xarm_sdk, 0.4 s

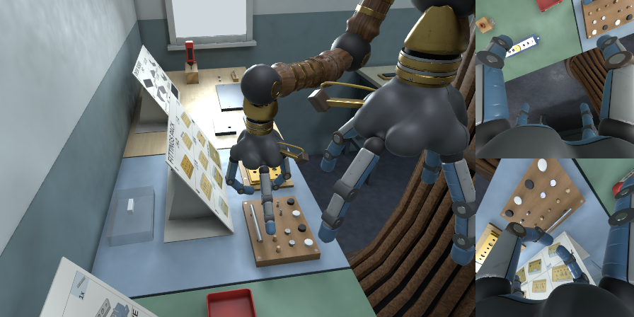R 567 -70 151, 0 0 -100, 99 -14 0, 16, tips 0 -18 163, 140 0 163, 0 18 163, -146 0 157. L 489 239 363, 0 -1 -100, 26 -97 0, 195, tips 0 110 179, 110 0 179, 0 -110 179, -110 0 179. Base. Camera 785 516 672, -23 -80 -56, -96 28 -2
right.set_servo_cartesian([567.4, -70.4, 150.6, 179.8, 0.2, 82.0])
right.set_gripper_position(69)
right.move_thumb(0.0, -17.7, 162.6)
right.move_index(139.9, 0.0, 162.9)
right.move_middle(0.0, 17.7, 162.9)
right.move_ring(-146.2, 0.0, 157.2)
left.set_servo_cartesian([489.1, 239.4, 363.3, 179.7, 0.2, 15.1])
left.set_gripper_position(850)
left.move_thumb(0.0, 109.7, 178.8)
left.move_index(109.8, 0.0, 178.8)
left.move_middle(0.0, -109.8, 178.8)
left.move_ring(-109.8, 0.0, 178.8)
base.move(0.0, 0.0, 0.0)

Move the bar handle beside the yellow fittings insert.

right.set_servo_cartesian([568.8, -71.2, 95.0, 179.8, 0.3, 82.0])
right.move_thumb(0.0, -17.7, 162.1)
right.move_index(145.5, 0.0, 157.2)
right.move_middle(0.0, 18.0, 163.1)
right.move_ring(-146.2, 0.0, 157.5)
left.set_servo_cartesian([491.9, 239.4, 362.1, 179.8, 0.2, 15.1])
base.move(0.2, -0.1, 0.0)
